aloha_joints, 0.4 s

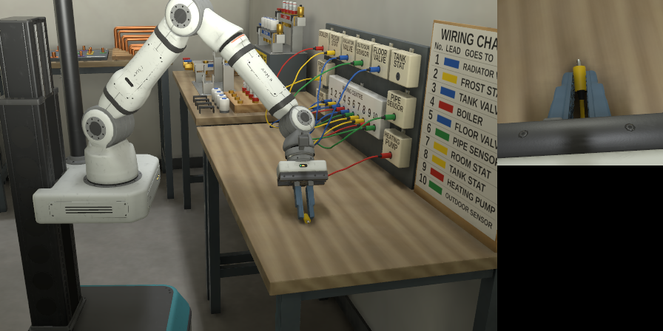R joints 23 36 101 -61 40 110, 574 -355 17, 5 -64 -77, -100 -9 1, 12. Torso joints 333. Base. Camera 417 -1463 526, 2 94 -33, 100 -2 0
[0.401, 0.630, 1.762, -1.072, 0.700, 1.915, 0.11, 0.333, 0.000, 0.000, 0.000]

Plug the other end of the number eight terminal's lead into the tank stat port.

[0.396, 0.481, 1.780, -0.972, 0.657, 1.632, 0.00, 0.333, 0.000, 0.000, 0.000]
